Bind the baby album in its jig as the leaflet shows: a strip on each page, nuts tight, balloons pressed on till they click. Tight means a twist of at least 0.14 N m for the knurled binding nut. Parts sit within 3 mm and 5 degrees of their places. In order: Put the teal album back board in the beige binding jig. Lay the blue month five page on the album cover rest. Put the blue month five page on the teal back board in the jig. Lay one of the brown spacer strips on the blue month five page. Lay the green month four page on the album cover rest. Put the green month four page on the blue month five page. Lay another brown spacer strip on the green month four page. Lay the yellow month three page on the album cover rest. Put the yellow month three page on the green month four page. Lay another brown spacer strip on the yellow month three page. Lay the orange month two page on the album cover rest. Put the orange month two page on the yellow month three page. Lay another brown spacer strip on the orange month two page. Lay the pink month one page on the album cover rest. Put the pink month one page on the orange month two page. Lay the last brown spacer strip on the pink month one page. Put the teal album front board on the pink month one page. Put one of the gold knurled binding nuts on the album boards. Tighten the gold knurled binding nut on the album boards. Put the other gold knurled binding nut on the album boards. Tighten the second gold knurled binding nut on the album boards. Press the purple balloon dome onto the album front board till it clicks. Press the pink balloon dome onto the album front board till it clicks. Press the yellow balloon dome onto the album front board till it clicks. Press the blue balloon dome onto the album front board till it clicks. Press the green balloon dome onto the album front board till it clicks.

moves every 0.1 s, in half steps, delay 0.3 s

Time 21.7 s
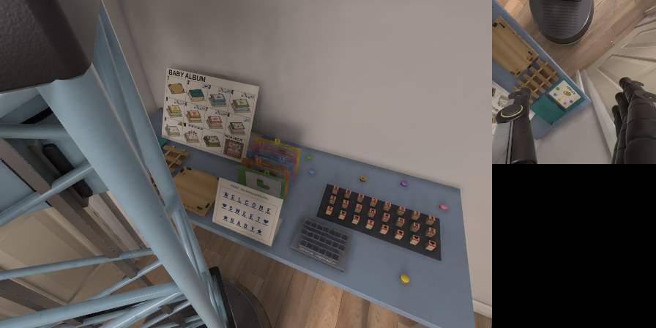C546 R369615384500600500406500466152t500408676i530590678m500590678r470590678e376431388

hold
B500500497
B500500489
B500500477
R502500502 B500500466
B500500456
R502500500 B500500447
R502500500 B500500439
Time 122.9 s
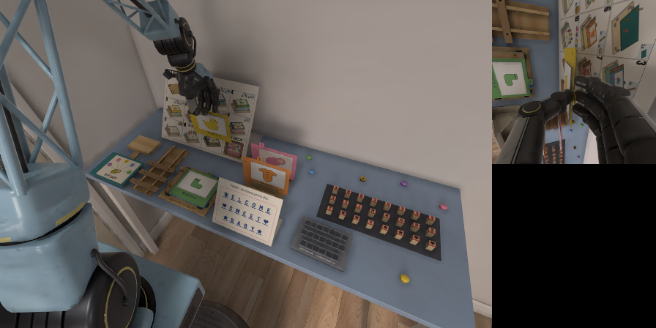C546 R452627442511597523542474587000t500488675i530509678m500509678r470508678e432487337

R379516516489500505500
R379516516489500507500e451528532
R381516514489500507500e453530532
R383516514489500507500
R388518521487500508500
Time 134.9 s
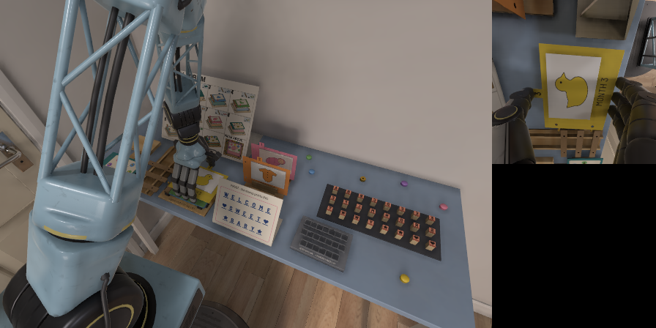C546 R451667395499600498457498410143t500415676i530581678m500581678r470580678e477499343

R481502507
R487502504
R492502503
R496502501502498500500
R498506500
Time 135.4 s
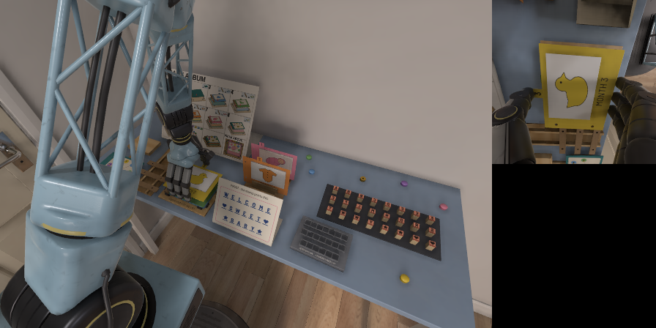C546 R445668397500600499458499409143t500415676i530581678m500581678r470580678e473500346

R500510498500500500500
R500514500
R500514502
R500512500
R500510500
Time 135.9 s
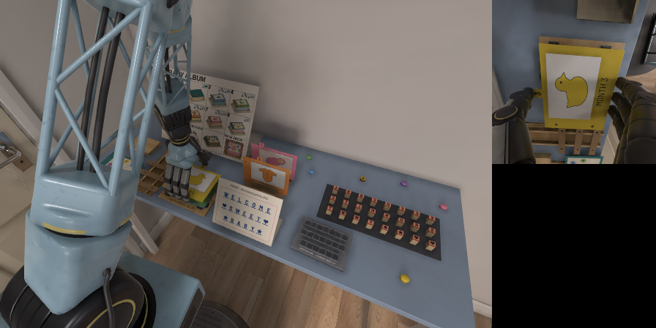C546 R444670398500600500458500409143t500415676i530581678m500581678r470580678e473501347

hold
R500502500
hold
hold
hold
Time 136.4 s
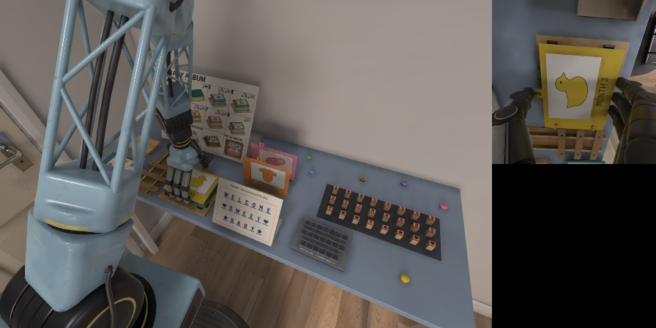C546 R444673398500600500458500409143t500415676i530581678m500581678r470580678e472502349

R500510498
R500522498t500503501r500497501
Rt500501500i500499500m500499500r500499500
Rt500499500i500501500m500501500r500501500
R500496500
R500496500t500499500i500502500m500502500r500501500
R500496500r500501500
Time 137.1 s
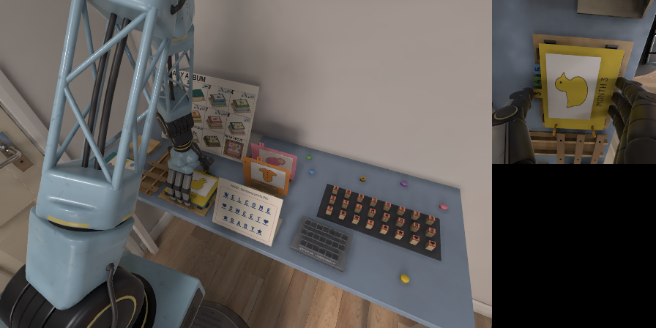C546 R444675398500600500458500409143t500414676i530581678m500581678r470580678e472504352

R500492500t500497500i500503500m500504500r500505500
R500470500t500495500i500505500m500506500r500507500
R500446500t500497500i500505500r500506500
R499438494500502500500
R497446492
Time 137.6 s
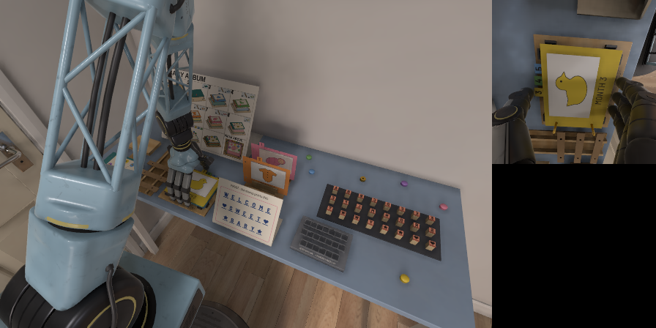C546 R444674398500600500458500409150t500411676i530585678m500585678r470584678e472502349

R499470496500502500500
R500490498
hold
hold
hold
